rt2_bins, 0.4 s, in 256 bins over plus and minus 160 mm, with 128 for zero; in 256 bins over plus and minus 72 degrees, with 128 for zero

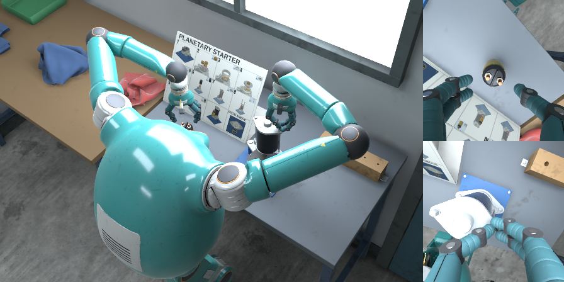R 399 -149 237, 0 1 -100, 39 -92 -1, 0, tips 0 -6 144, 12 4 145, -12 10 146. L 308 210 121, 1 0 -100, -65 76 0, 62, tips 0 40 146, 12 -39 147, -12 -39 147. Base. Camera -500 -706 1465, 45 44 -78, 63 -77 -8

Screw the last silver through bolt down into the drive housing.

0 128 126 128 128 128 95 254 128 128 128 128 128 128 128 128 128 128 128 128 128 128 128 129 128 128 128 128 128 128 128 128 128 128 128 128
